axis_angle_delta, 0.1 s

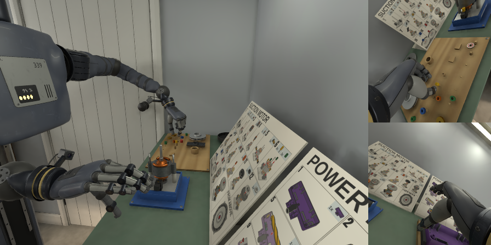R 414 -124 126, 76 11 -64, 65 -3 76, 96, tips 15 -12 123, 21 106 124, 4 106 125, -13 107 122, -28 104 102. L 411 432 67, 0 0 -100, -82 58 0, 15, tips 15 -26 124, 15 -68 125, 7 -43 74, -10 -40 66, -22 -39 59. Base. Camera 561 -421 372, -12 95 -28, 99 12 -1

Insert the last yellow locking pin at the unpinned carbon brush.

right position: 0.0 0.0 0.0; thumb: 0.0 0.0 0.0; index: 0.0 0.0 0.0; middle: 0.0 0.0 0.0; ring: 0.0 0.0 0.0; little: 0.0 0.0 0.0
left position: 0.0 0.3 0.0; rotation: 0.28 0.02 -0.96 0.5; thumb: 0.0 0.0 0.0; index: -0.1 0.0 0.0; middle: 0.0 0.0 -0.1; ring: 0.0 0.0 0.0; little: 0.0 0.0 0.0
base: 0.0 0.0 0.0
